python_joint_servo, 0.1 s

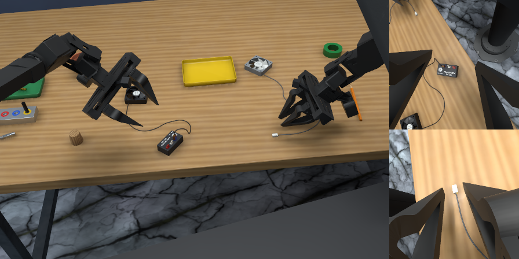R joints 25 17 122 69 35 70, 398 -196 851, 13 65 -75, 98 -20 -1, 24. L joints 29 22 85 42 73 44, 406 127 968, -25 -59 -77, -52 75 -41, 54. Camera -244 165 1567, 68 -15 -72, -27 -96 -5
right.servo_j([0.428, 0.296, 2.123, 1.199, 0.612, 1.220])
right.gripper.move(0.024)
left.servo_j([0.510, 0.391, 1.488, 0.735, 1.266, 0.762])
left.gripper.move(0.054)

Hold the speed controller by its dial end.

right.servo_j([0.430, 0.298, 2.121, 1.191, 0.605, 1.230])
left.servo_j([0.556, 0.501, 1.307, 0.621, 1.329, 0.626])
